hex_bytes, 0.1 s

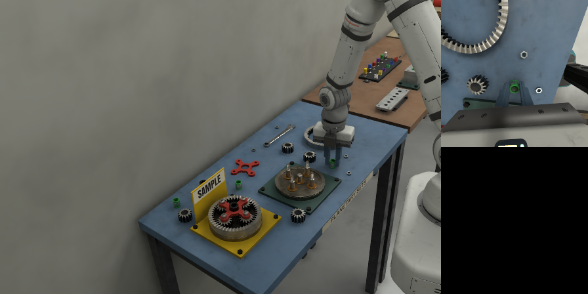R 262 791 1088, 1 100 -1, 88 -1 -47, 20. Base. Camera 814, -6 54 84, 99 11 0

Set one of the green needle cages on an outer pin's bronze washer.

7F27FE7BD800800800D92800800800
